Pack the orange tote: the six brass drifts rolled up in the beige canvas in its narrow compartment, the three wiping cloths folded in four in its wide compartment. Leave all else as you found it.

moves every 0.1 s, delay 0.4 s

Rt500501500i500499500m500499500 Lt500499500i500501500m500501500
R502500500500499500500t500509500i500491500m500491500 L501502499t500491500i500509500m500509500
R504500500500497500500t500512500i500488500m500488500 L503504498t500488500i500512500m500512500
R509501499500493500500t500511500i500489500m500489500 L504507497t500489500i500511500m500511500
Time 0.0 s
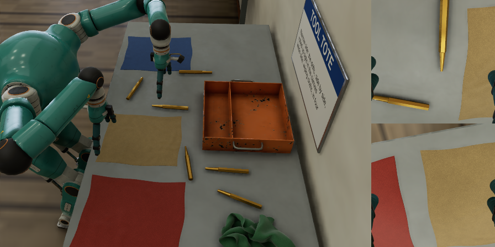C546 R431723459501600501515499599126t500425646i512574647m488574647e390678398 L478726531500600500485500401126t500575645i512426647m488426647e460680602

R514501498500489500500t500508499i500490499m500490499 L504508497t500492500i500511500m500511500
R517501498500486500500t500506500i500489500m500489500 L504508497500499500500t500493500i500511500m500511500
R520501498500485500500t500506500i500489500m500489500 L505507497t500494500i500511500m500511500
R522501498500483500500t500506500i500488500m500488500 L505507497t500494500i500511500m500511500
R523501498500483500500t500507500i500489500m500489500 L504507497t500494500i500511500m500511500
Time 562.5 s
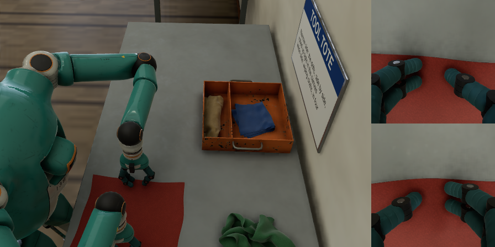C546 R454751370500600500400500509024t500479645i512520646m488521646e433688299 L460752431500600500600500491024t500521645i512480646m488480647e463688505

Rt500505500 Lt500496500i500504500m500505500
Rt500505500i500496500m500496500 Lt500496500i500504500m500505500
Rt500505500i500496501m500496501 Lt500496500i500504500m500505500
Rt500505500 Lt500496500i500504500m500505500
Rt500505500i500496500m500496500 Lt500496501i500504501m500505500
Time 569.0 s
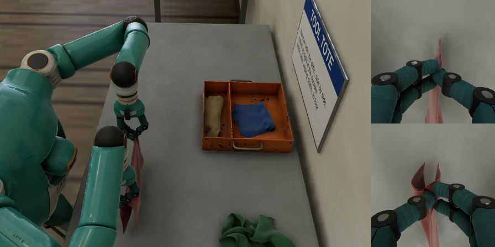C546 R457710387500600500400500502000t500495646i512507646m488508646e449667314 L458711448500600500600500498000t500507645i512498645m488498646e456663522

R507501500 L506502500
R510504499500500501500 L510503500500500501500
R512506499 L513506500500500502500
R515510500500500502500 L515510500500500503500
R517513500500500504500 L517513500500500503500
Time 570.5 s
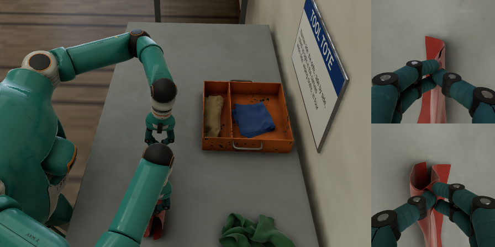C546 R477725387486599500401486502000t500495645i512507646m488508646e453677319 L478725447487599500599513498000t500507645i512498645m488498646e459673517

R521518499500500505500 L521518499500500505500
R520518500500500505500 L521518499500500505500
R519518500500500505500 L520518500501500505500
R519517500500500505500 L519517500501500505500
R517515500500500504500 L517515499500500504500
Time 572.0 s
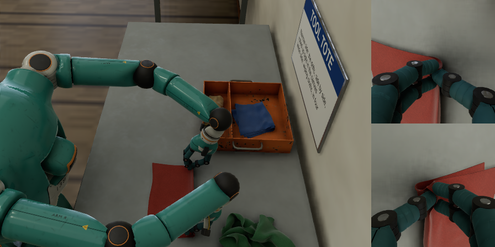C546 R504748386463593501407463502000t500495645i512507646m488508646e462688345 L505749447463593500593537498000t500507645i512498645m488498646e467687492

hold
R498498499499500499500 L497498500
R495495499 L494495500500500499500
R491491500500500498500e498494485 L491491501500500498500
R487487500500500498500e497492481 L488487501500500498500
R484483500500500497500 L484483500499500498500
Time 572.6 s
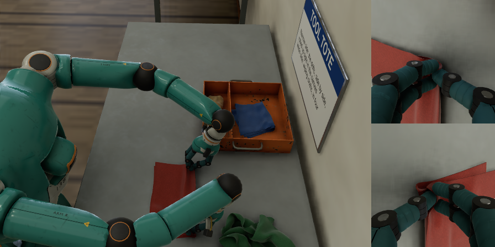C546 R504749386462593501407462502000t500495645i512507646m488508646e463689347 L506749447463593501593537499000t500507645i512498645m488498646e467687489

R481481500500500497500 L480480500499500497500
R478477500500500497500 L477477501500500496500
R475475500500500497500 L475475501500500496500
R474474500500500496500e492484478 L474474501500500497500
R474474500500500496500e492476479 L474474501500500497500
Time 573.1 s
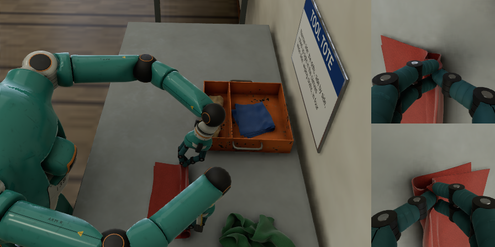C546 R498742386467594500406467502000t500495645i512507646m488508646e461686339 L499743447466594500594534498000t500507645i512498645m488498646e466685498

R473475500500500497500e493477482 L473475501500500497500
R472478500500500498500e493485484 L472477501500500498500
R471478500e493488486 L471478501500500499500
R471478500500500499500 L470478501500500499500
R471478500500500499500 L470479501500500499500
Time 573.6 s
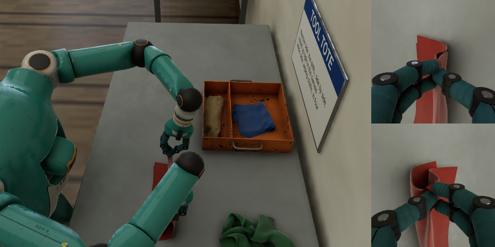C546 R485729386474597500403474502000t500495645i512507646m488508646e457678327 L486729447474597501597526498000t500507645i512498645m488498646e462678510

R471479500500500499500 L471479501500500499500
R472482500500500499500 L472482501500500499500
R473485500500500499500 L473486501
R476490500 L475490501500500500500
R477494500 L477494501e497493503
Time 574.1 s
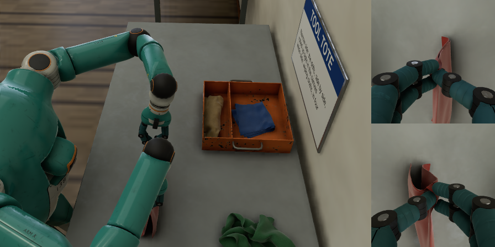C546 R469717387478598500403478502000t500495645i512507646m488508646e453671319 L470718448478598500598522498000t500507645i512498645m488498646e459672517

R479498500 L479498500e497494503
R481500500 L482500500
R485501500 L484501501
R488501500 L487501501
R490500500500500500500 L490501500500500500500
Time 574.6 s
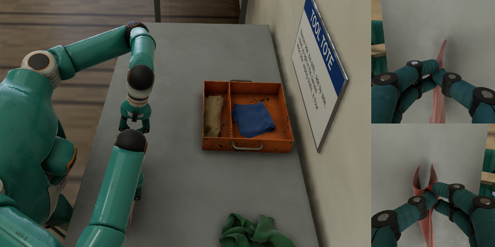C546 R455711387479598500402479502000t500495645i512507646m488508646e450667315 L456712448480598500598520498000t500507645i512498645m488498646e457667520

R493500500 L493501500
R496500500
hold
hold
hold
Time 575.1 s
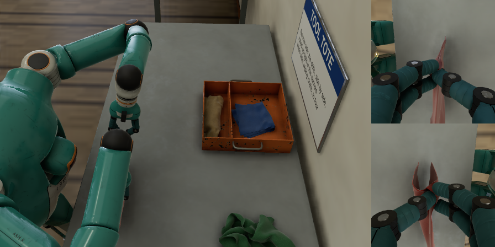C546 R448712387479598500402479502000t500495645i512507646m488508646e449666314 L449712448480598500598520498000t500507645i512498645m488498646e456666521

hold
R501503499 L501502500
R502506500 L502505500
R504508500 L503508500
R505510500 L504510500
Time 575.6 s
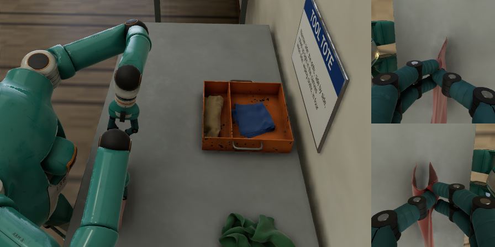C546 R447712387479598500402479502000t500495645i512507646m488508646e449666314 L449712448479598500598521498000t500507645i512498645m488498646e456666522

R506513499 L506513500
R507514500e500505499 L508514500
R510513500 L510513500
R513510500 L513510500
R515508499 L515508500
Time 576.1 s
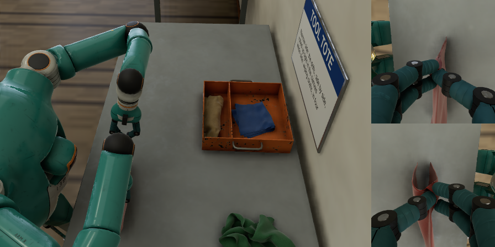C546 R449716387479598500402479502000t500495645i512507646m488508646e449668314 L450716448479598500598521498000t500507645i512498645m488498646e457668522

R516505499 L517505500
R518503499 L518503500
R518502500 L518502500
R517502500 L517502500
R515501500 L515501500
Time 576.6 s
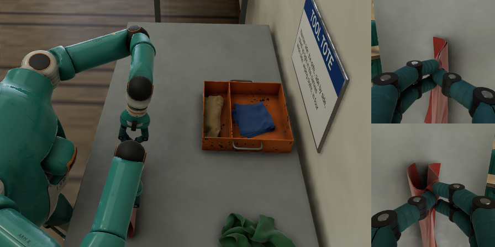C546 R456721387479598500402479502000t500495645i512507646m488508646e450671314 L457722448479598500598521498000t500507645i512498645m488498646e457672521

R514501499 L514501500
R512501499 L512501500
R510501500 L510501500
R509501500 L509500500
R507500500 L508500500
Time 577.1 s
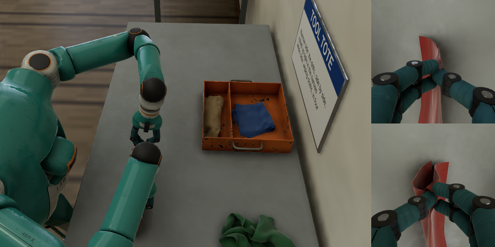C546 R464722387479598500402479502000t500495645i512507646m488508646e451673317 L465723448479598500598521498000t500507645i512498645m488498646e458673519

R505500500 L506500500
R503500500
hold
hold
hold
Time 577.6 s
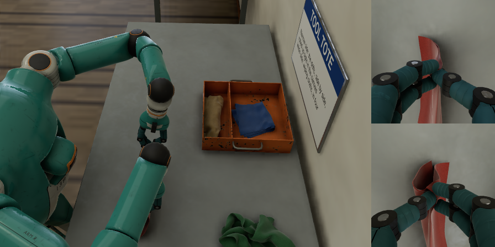C546 R469723387479598500402479502000t500495645i512507646m488508646e452673318 L471723448479598500598521498000t500507645i512498645m488498646e459674518

R501500499500500502500 L501500500
R502500499500500505500 L503500500
R503501500500500507500 L504500500500500501500
R504501500500500509500 L505500500500500502500
R504500500500500511500e506501510 L506501500
R505500500500500513500e507497511 L507501500500500502500
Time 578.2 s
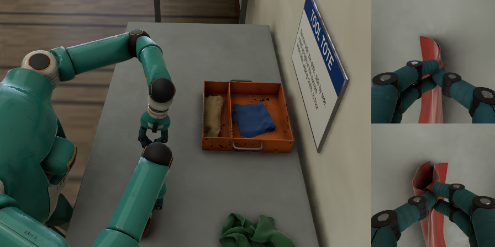C546 R470723386477597500403477502000t500495645i512507646m488508646e453673319 L471723448479598500598521498000t500507645i512498645m488498646e459674518

R505500500500500513500e507494513 L507500500
R506501500500500513500e507494514 L508500500500500502500
R506500500500499513500e507493515 L508500500
R506502500500500514500e508496517 L507502500
R508501500500500513500e508496519 L507500500500500501500
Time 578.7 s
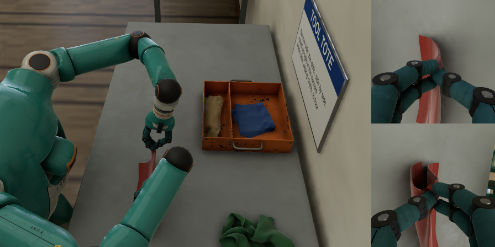C546 R472723387458591501409458502000t500496645i512507646m488508646e455674323 L474723448476597500597524499000t500507645i512498645m488498646e460674516

R510501499500500512500e508497521 L506500500
R510502499500500512500e508499522 L505501500
R509502500500500510500e508500522 L505501500501500501500
R508502500500500508500e507502520 L505500500
R507500500500500507500t500530480e505503518 L504499500
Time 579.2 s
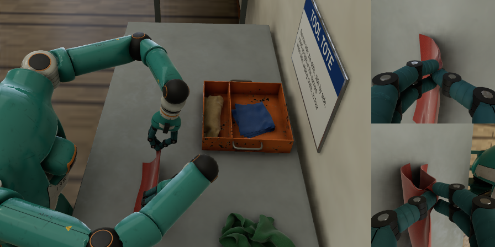C546 R475723387438578501422438501000t500496645i512507646m488508646e459671332 L478723447474597500597526499000t500507645i512498645m488498646e461674514

R505501500500500506500e504500516 L503500500
R504501500500500504500e503495514 L502501500
R503500500500500502500e502495508
hold
L500500501
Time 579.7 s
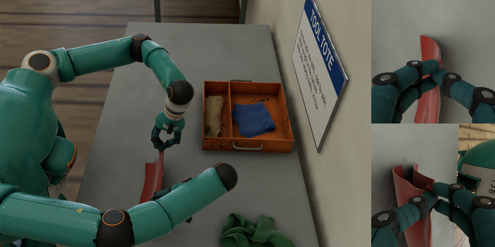C546 R480723386425566502434425501000t500496645i512507646m488508646e463672343 L481723447473596501596527499000t500507645i512498645m488498646e462675512

hold
hold
L500500500
hold
hold
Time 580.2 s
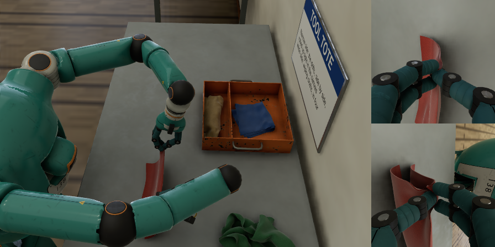C546 R480723386423564502436423501000t500496645i512507646m488508646e464670346 L481724447473596501596527499000t500507645i512498645m488498646e462675512

R501502499 L502501500500500501500
R503504499500500498500 L504504500
R505506500500500497500 L506507500500500501500
R507508500500500496500 L507509500500500501500
R509511500499500494500 L510512500500500502500
R511514499499500493500 L512514500500500503500
R513515499500500492500 L514516500500500503500
R514517500500500492500 L515518500500500502500
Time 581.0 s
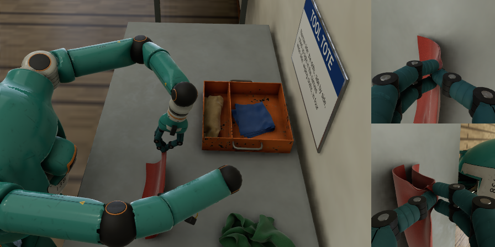C546 R482725386426567502433426501000t500496645i512507646m488508646e464671346 L483726447472596501596528499000t500507645i512498645m488498646e462676512

R514517500500499491500 L515518500500500502500
R514518500500499491500e499501502 L515518500500500502500
R513517499500500490500e501499500 L515518500
R513516499500500490500e500500499 L514517499500500501500
R512515500500500491500e500501498 L512516499
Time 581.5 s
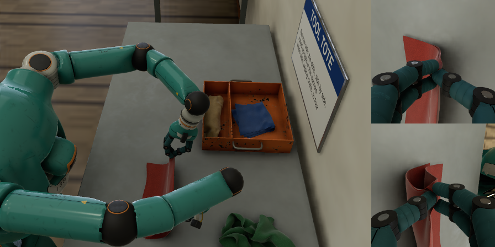C546 R488732386434575501425434502000t500496645i512507646m488508646e464673348 L489733447467595501595533499000t500507645i512498645m488498646e464680507

R511514500500500492500e500502499 L512515500500500501500
R509513500500500493500e500502498 L510514501
R509510500500500494500 L509510500
R507510499500500495500 L507510500
R506508499500500495500 L507508500500500501500
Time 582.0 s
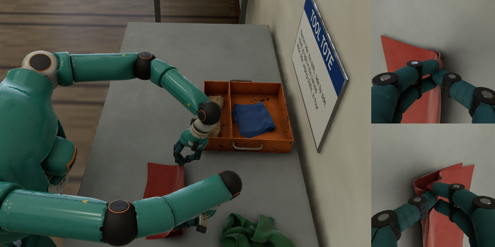C546 R496742386449586501414449501000t500496645i512507646m488508646e464673349 L497743447464593501593536499000t500507645i512498645m488498646e465684500

R504506500500500496500 L506506500
R503505500500500497500 L504505500
R502503500 L502503500
L501502500
hold
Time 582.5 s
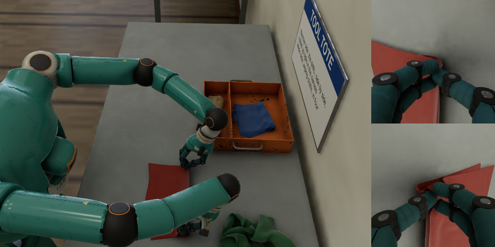C546 R500747386457591501409457501000t500496645i512507646m488508646e464675348 L501748447462593500593538499000t500507645i512498645m488498646e466687495

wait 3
Ri500476487m500476487 Lt500472482
Rt500524485i500481490m500481490 Lt500477486i500514491m500517490
Rt500506494i500495496m500495496 L500499500t500495495i500498498m500500497
Rt500488500i500509500m500509500 Lt500512500i500483501m500484500
Rt500483500i500512500m500512500 Lt500517501i500479502m500480501
Rt500482501i500514501m500514501 Lt500518502i500480502m500479501
Rt500490501i500508501m500507501 Lt500509501i500490501m500490501
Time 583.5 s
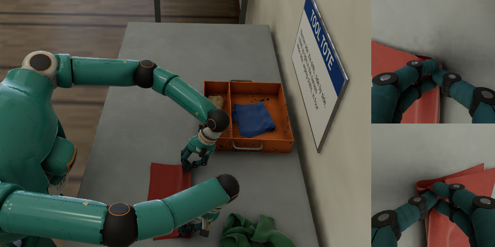C546 R501749386459591501409459501000t500496645i512507646m488508646e464675348 L502749447463593500593537498000t500507645i512498645m488498646e466687493

Rt500497500i500503500 Li500497500
Lm500501500
R500499500t500505499i500496499m500496499 Lt500499500i500501500m500501500
Rt500510497i500492498m500492497
Rt500513496i500489497m500490497
